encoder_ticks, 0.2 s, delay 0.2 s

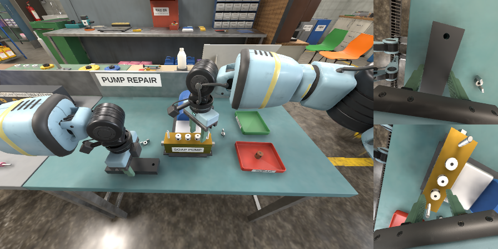R joints 132 18 -97 92 -80 86 -54, 514 -40 94, -1 -1 -100, 80 60 -1, 45. L joints 126 47 -100 122 88 -83 -15, 429 187 25, -1 1 -100, 100 -2 -1, 50. Torso joints 334. Base. Head 0 45. Camera 220 0 436, 71 0 -71, 0 -100 0
3553,2247,943,3091,1136,3028,1439,45,3478,2578,906,3442,3051,1108,1874,50,334,0,0,2048,2049,2559

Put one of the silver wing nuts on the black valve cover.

3587,2275,985,3062,1165,3091,1268,45,3569,2574,968,3434,3172,1034,1866,40,333,0,0,2048,2049,2559
